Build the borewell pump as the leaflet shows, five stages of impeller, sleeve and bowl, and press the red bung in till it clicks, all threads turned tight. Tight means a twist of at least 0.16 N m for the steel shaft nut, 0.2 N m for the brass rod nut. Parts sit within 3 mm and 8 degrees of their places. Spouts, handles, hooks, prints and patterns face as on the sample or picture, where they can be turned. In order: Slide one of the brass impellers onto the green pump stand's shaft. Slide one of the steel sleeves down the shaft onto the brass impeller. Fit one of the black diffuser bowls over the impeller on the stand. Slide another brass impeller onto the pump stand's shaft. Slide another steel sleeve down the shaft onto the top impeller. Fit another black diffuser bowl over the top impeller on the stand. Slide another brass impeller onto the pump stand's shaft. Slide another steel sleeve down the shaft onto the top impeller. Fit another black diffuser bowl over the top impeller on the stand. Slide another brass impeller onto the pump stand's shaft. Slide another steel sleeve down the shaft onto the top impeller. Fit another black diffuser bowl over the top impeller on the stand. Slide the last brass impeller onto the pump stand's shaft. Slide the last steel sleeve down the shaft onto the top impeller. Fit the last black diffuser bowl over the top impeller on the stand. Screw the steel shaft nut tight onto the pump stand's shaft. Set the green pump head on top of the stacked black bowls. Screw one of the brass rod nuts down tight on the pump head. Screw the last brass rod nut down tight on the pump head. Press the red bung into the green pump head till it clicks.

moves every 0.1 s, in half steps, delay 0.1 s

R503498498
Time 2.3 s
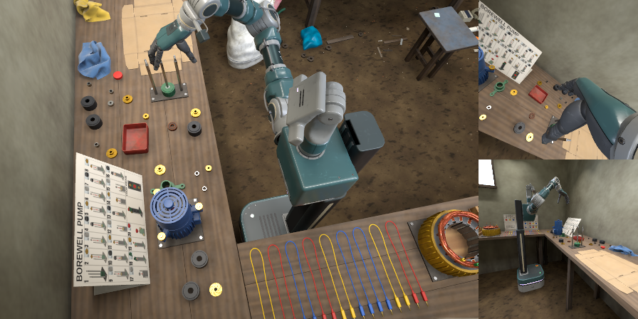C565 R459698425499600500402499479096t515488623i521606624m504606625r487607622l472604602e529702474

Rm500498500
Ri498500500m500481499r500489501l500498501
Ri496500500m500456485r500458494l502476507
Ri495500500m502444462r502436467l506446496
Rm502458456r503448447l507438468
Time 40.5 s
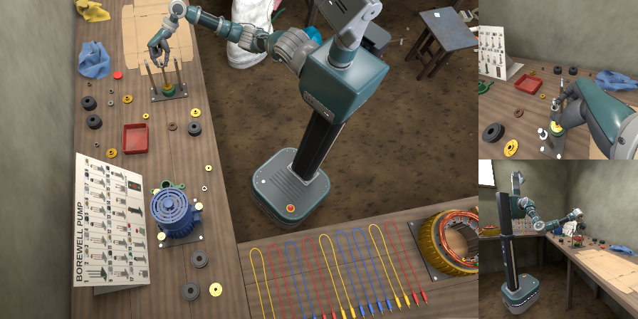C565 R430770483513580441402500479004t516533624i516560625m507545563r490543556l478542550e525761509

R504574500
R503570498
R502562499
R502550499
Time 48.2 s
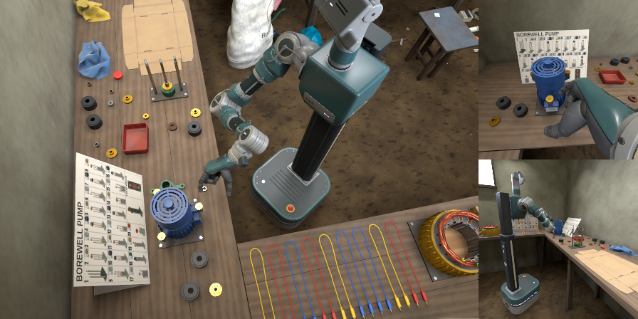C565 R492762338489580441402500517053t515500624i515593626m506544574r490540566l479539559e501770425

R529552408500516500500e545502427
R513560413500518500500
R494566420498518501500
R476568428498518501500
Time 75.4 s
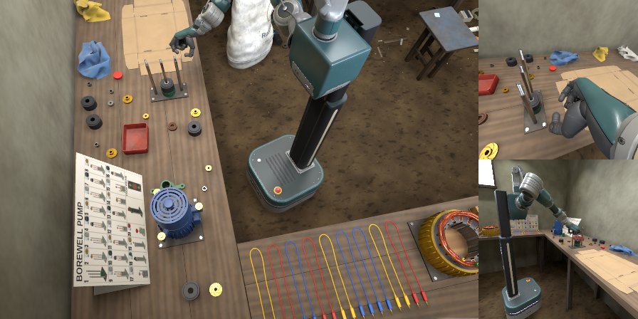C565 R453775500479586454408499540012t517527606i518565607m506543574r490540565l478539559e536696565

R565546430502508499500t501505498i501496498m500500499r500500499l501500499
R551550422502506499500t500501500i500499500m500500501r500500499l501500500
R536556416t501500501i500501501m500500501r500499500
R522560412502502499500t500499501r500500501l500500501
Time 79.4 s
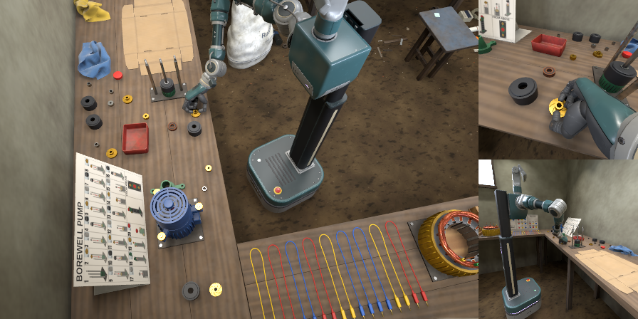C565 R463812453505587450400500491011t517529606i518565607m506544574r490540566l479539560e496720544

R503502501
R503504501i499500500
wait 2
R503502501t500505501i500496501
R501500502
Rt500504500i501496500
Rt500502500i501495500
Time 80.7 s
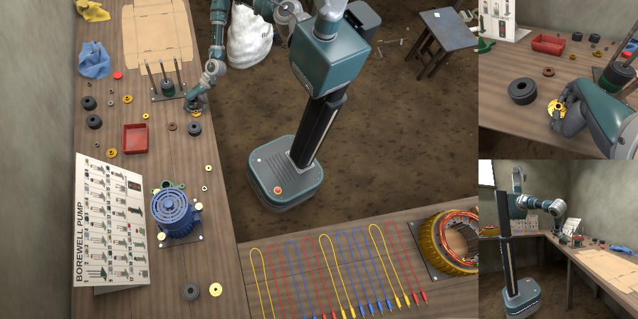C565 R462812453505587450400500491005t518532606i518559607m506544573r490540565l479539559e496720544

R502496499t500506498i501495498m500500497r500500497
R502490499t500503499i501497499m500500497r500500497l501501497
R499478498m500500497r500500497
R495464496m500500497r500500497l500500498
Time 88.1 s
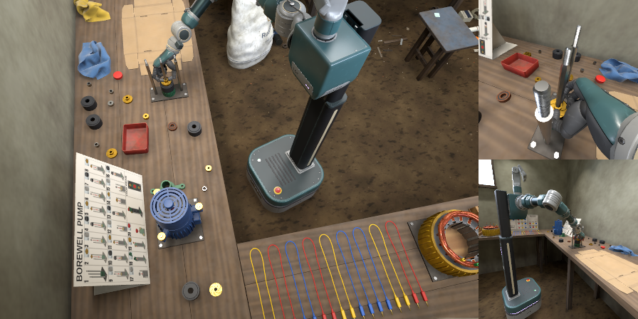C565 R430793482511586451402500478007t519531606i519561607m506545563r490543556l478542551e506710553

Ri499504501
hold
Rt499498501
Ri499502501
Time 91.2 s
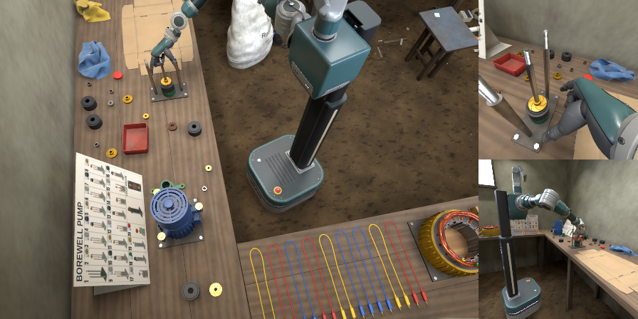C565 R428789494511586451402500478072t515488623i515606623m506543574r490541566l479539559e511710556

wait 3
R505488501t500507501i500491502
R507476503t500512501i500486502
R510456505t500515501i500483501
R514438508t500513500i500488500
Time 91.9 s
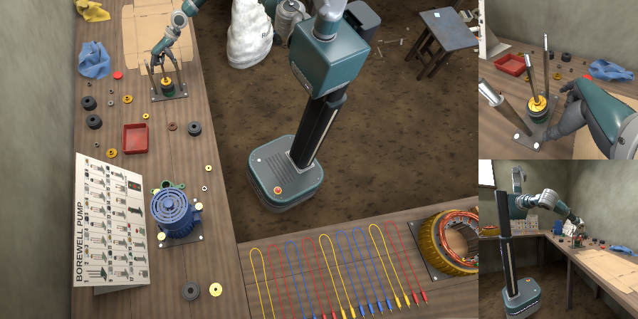C565 R428786495511587451402500478057t515497624i515595626m506543574r490541566l479539559e514709558

R516416511t500512500i500489500
R516400511t500513500i500487500
R517390506t500513500i500488500e542506515
R517390497t500511500i500488500
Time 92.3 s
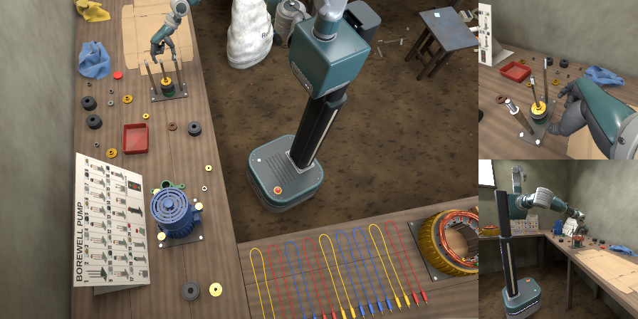C565 R431769498510587451402500478034t515513624i515579625m506543574r490541566l479539559e523709562

R514394480t500509500i500495500
R511406463t500508500i500495500
R509424441t500499500
R507444423500498500500t501503499i501491499m500500499r500500499l500500499
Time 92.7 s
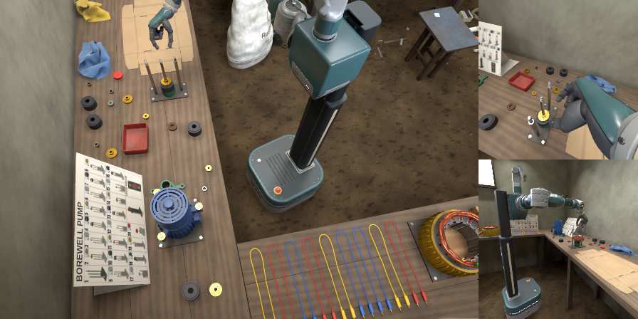C565 R433748493510587451402500479018t515524624i515571625m506543574r490541566l479539559e524709562

R509470406t501503500i500497500m499500500r500499500l501500500
R510492396t500506499i500496499m500500499
R511510391t500500501i499502500m500500501r500500501l500500501
R514524391t500500501
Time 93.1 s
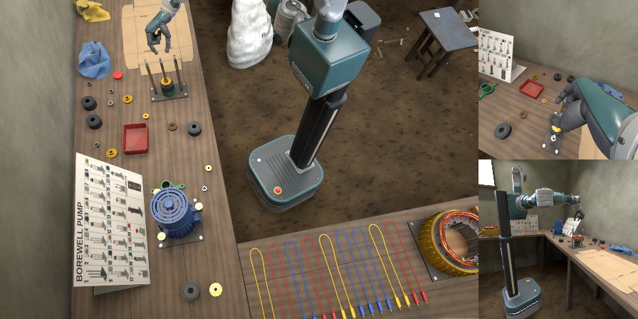C565 R435743474511587451402500478012t515527624i516565625m506543574r490540566l479539559e513707557

R518534394
R521540396t500501500e441496461
R524544397e439496457
R527546397500500500500e438500451
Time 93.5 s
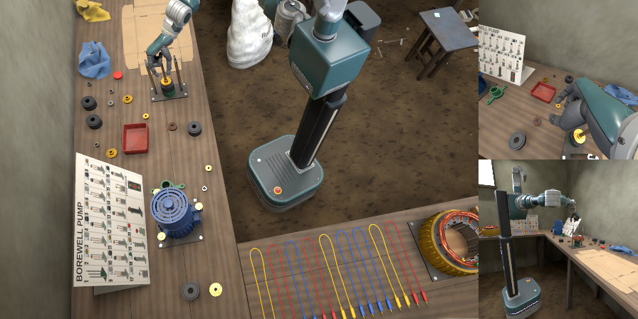C565 R437750452511587451403500478014t515526625i515567625m506543575r490540566l478539560e501707549

R531548400e439508446
R532548402e441508440
R536548404
R538548405
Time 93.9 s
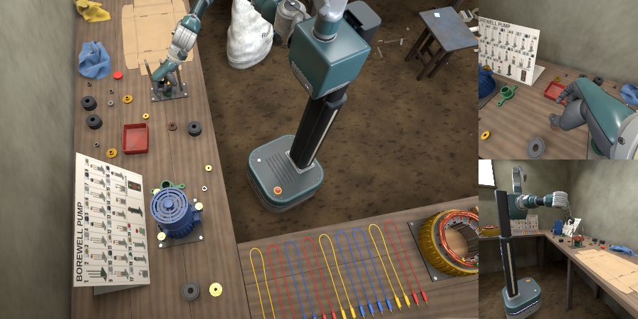C565 R443761431511587451403500477014t515527625i515567625m506543575r490540566l478539560e488709536

R541550405
R542552407
R546550409e459538417
R549550410e465538414
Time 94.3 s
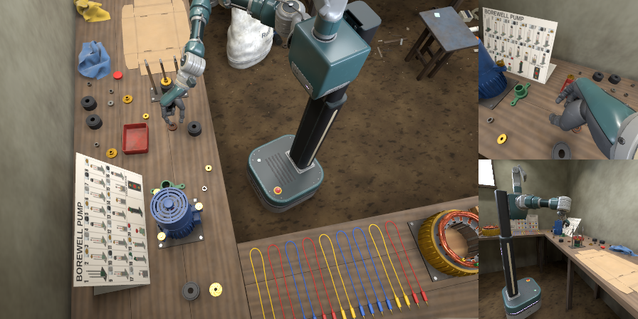C565 R451771411511587451403500477014t515527625i515567625m506543575r490540566l478539560e478716520

R551552411e471542413
R552552412e477544411
R553552414
R553554417
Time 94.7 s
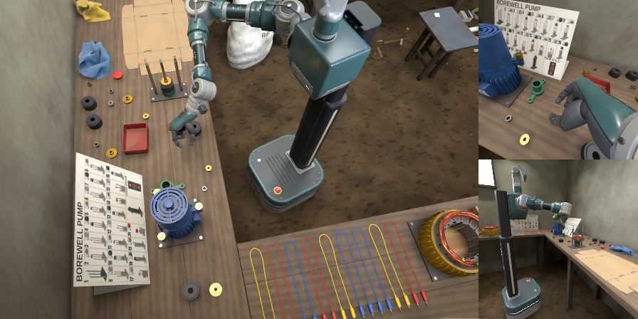C565 R461782393511587451403500478014t515527625i515567625m506543575r490540566l478539560e473725501

R552556420e500552411
R550556423e505546415
R542550435
R535542449
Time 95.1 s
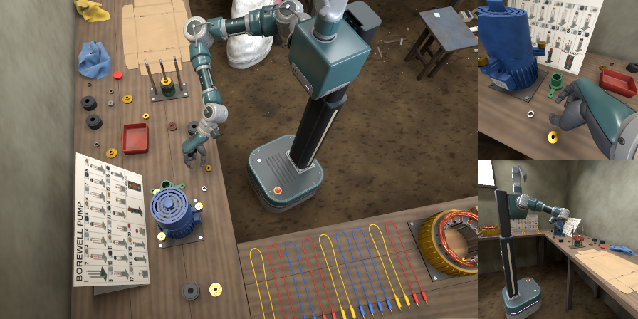C565 R471794376511587451403500478014t515527625i515567625m506543575r490540566l478539560e474735483

R523528465
R515518479
R507508489
hold
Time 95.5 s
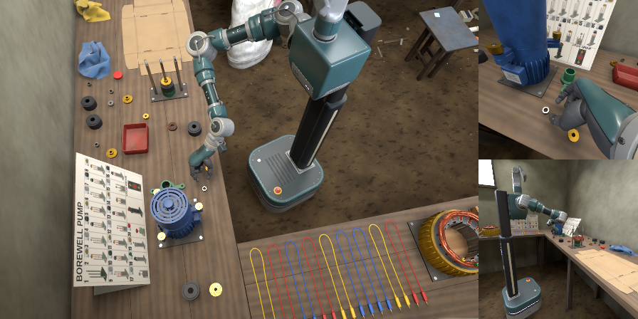C565 R475800370511586451403500478014t515527625i515567625m506543575r490540566l478539560e475739477

hold
R503498501
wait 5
R500500500
hold
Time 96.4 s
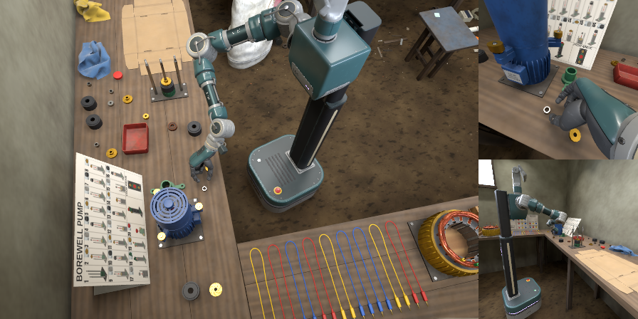C565 R475800370511586451403500478014t515527625i515567625m506543575r490540566l478539560e475739478

hold
R503500501
hold
R503500498
R504504495
R505508490
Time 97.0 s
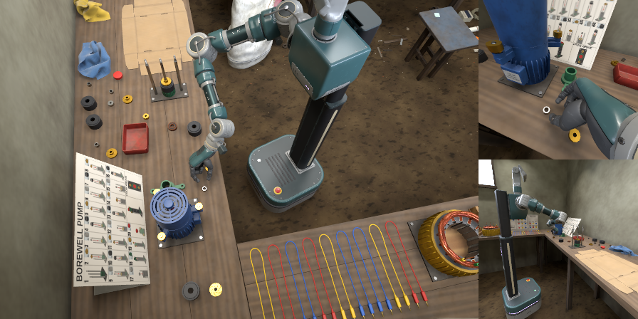C565 R475800370511586451403500478014t515527625i515567625m506543575r490540566l478539560e476739477

R506516483e503504482
R507522477
R507528477
R509530480
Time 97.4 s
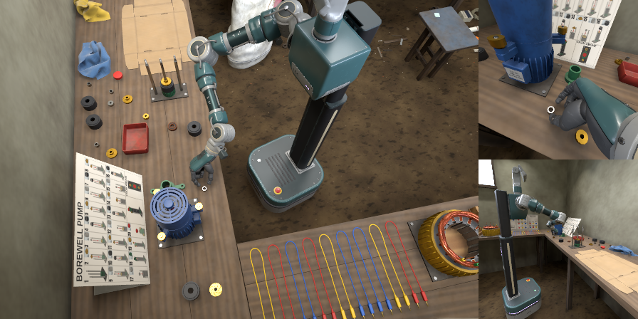C565 R476805366511586451403500478014t515527625i515567625m506543575r490540566l478539560e477742473

R504526488
R503520493
R502512499
R504508500
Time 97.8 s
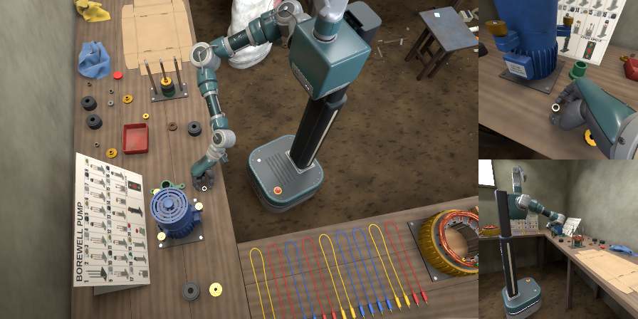C565 R476809364511586451403500478014t515527625i515567625m506543575r490540566l478539560e479745471

hold
hold
Rt499499500
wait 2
R500502500t499505500i500496500
R497500499
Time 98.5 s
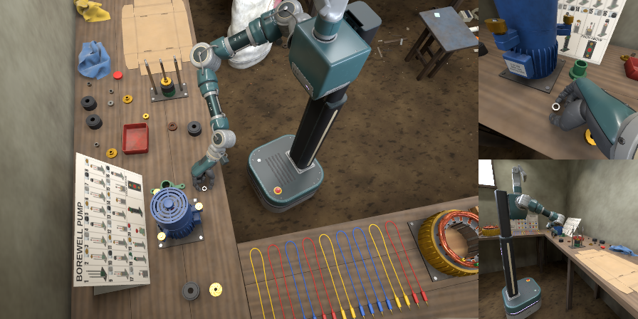C565 R476809364511586451403500477013t515527625i515567625m506543575r490540566l478539560e479745471

hold
Rt499505499i500496500
Rt499505500
Ri500496500
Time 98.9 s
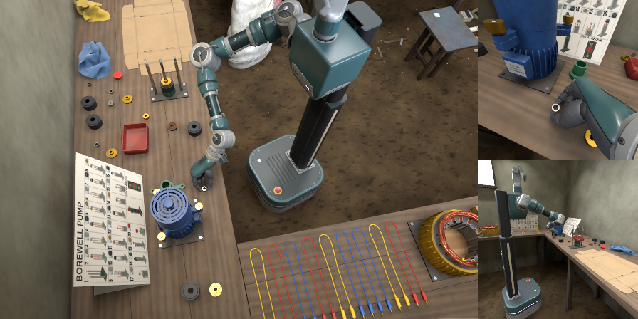C565 R476809364511586451403500478006t515532624i515562625m506543575r490540566l478539560e479745471

Rt500502499i500498499
Rt500507497i501492497m500500498r500500498l501501498
Rt501512495i502487495m500500497r500500497
Rt500509497i501492498l501500497
Rt500505498i501496499m500500497r500500497l500500497
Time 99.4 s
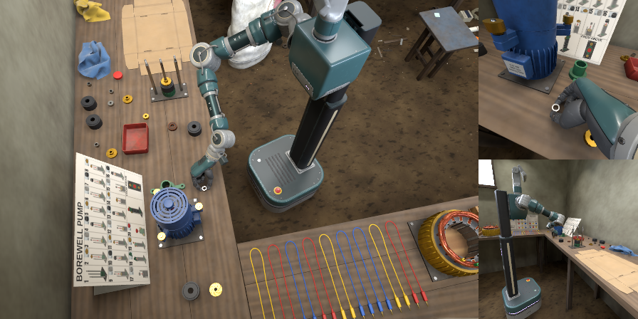C565 R476809364511586451403500478004t516533624i516561625m506544573r490540564l479540558e479745471

Rt500505499m500500497r500500497
Rm500500497r500500497l500500498
Rm500500497r500500497l500501498
hold
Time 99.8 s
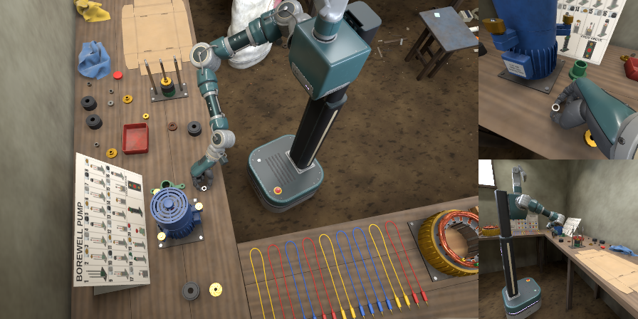C565 R476809364511586451403500478005t516533624i516561625m506544569r490540561l479540555e479745471

Rm500500497r500501498l500501498
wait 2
R503496498r499501499
R503492498
R502482499
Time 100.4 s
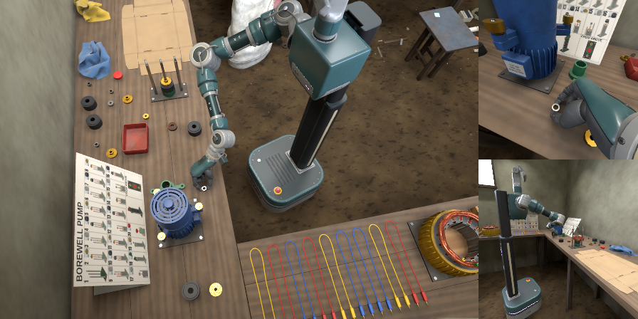C565 R476809364511587451403500478005t516533624i516561625m506544566r490541558l478541553e478744471

R503474501e491480501
R503470501500498500500
R502470499
R502474499
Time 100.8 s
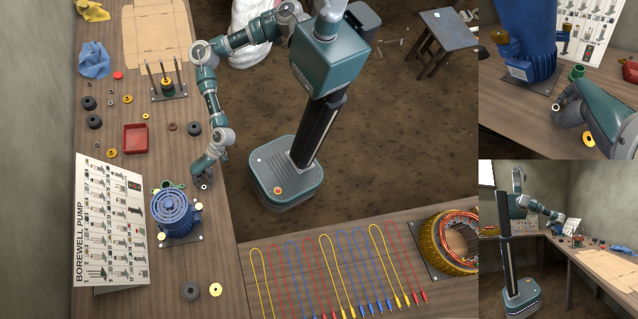C565 R476804364512586451403500477005t516533624i516561625m506544566r490542558l478541553e477741472

R503480498
R502488499
hold
hold
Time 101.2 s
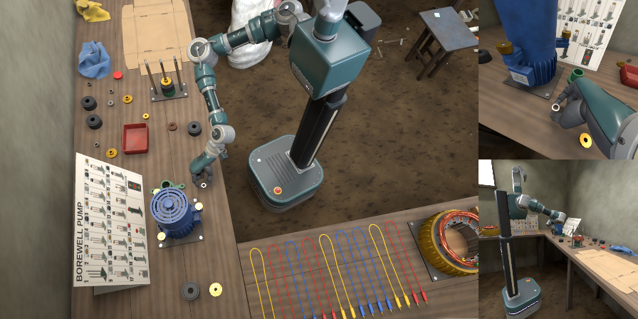C565 R476800364512587451403500477005t516533624i516561625m506544566r490542558l478541553e476740472

hold
R504500500e507516503
Re517544513
R503500498e529566517
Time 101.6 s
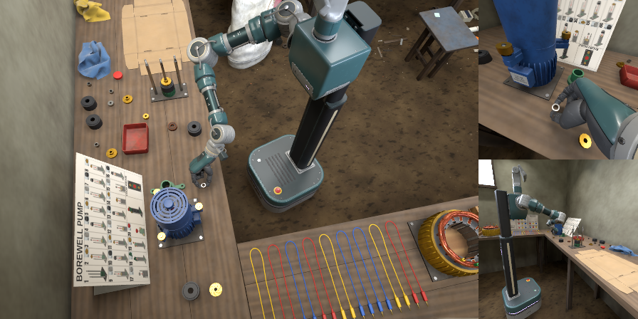C565 R476800364512587451403500477005t516533624i516561625m506544566r490542558l478541553e478743473

Re538572517
Re544572515
Re547570512
Rt501506499m500501499e551570507
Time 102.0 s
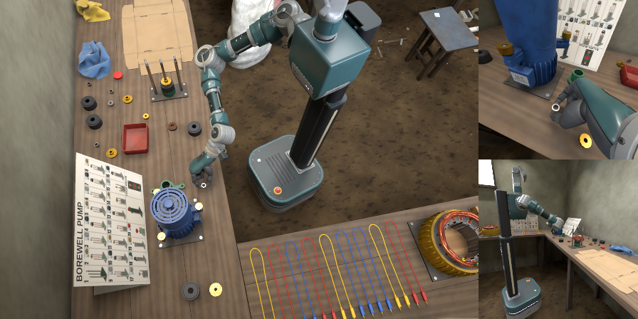C565 R476801364512587452403500477005t516533624i516561625m506544566r490542558l478541553e486758476

R503498498t501505499i500495499e556566504
Re562564498
Re564560494
R502500499t501506498i501494498e568558489
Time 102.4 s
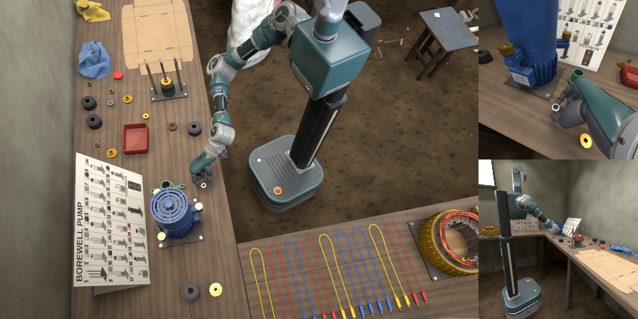C565 R476801364512587452403501477005t516533624i515562625m507545565r490542558l478541553e498771476

Re571552486
Re551534488
hold
hold
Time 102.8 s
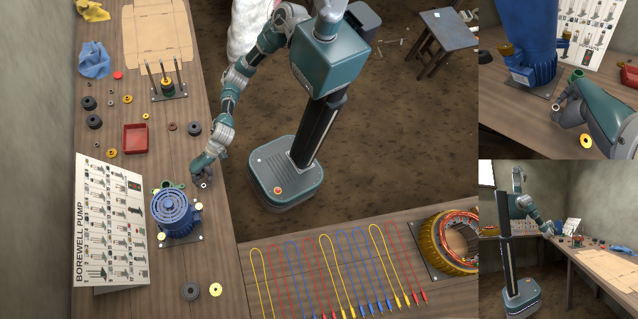C565 R476801364512587452403501477005t516533624i516561625m507545565r490542558l478541553e508778474

hold
R499492505
R494484513
R484472524
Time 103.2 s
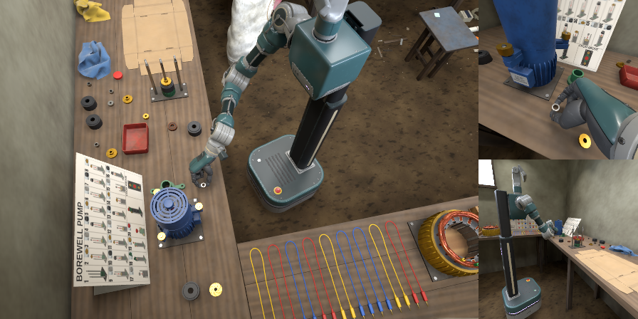C565 R475799365512587452403500477005t516533624i516561625m507545565r490542558l478541553e508778475

R477462535
R468450552
R462444565
R461442575
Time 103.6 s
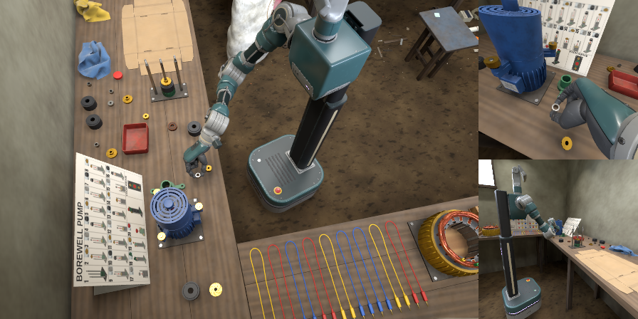C565 R468790375512587451403500477005t516533624i516561625m507545565r490542558l478541553e503775483

R462442581e469472568
R464446584e473468575
R466448588e479466578
R469452591e487466580
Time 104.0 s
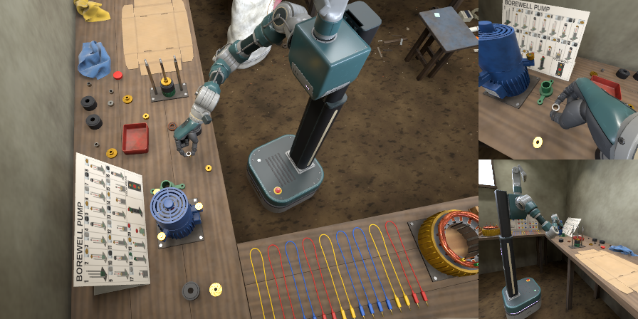C565 R460779393512587451403500477005t516533624i516561625m507545565r490542558l478541553e498769498

R470456593e491464582
R471458595500502500500e496462586
R472460594
R472460594
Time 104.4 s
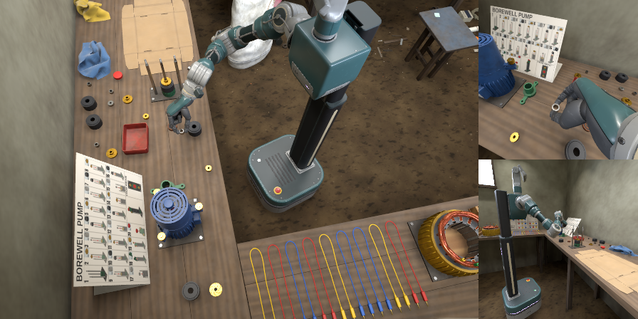C565 R454770413511586451402500478005t516533624i516561625m507545565r490542558l478541553e497762515

R471460595
R472458596
R471458595
R470458593
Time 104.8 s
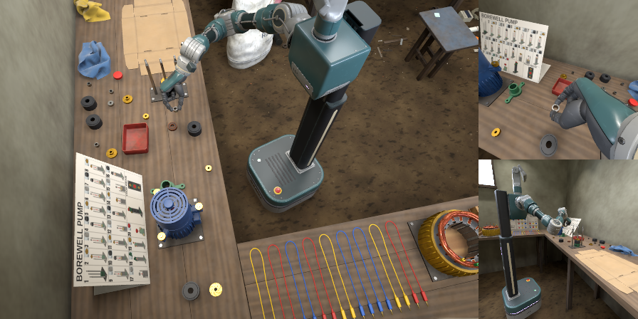C565 R447761433511586451402500478005t516533624i516561625m507545565r490542558l478541553e500750532

R468458594
R467456592500502500500
R467456592
R465458593t500506499
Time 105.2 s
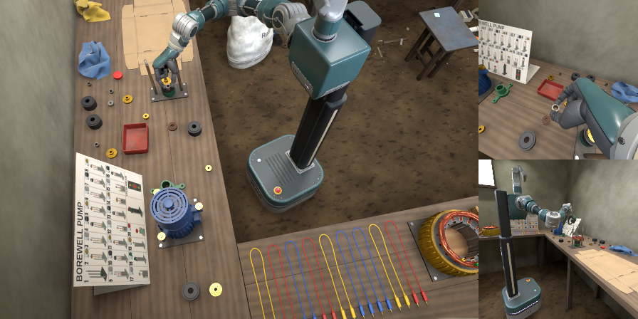C565 R440753453511586451402500479005t516533624i516561625m507545565r490542558l478541553e506736546

R465458593
R465462593
R467470592
R473486591
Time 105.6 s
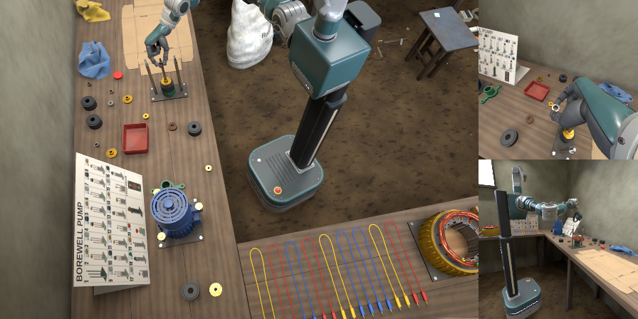C565 R432745472511586451402500479005t516533624i516561625m507545565r490542558l478541553e512727554

R480500587501502502500t500507498i501493499
R489512574t500508497i501492498r500501499l500501499
R496518559t500510497i501490497m500500499
R502518538502500499500t501511497i502489496m500500498r500501498l500501499
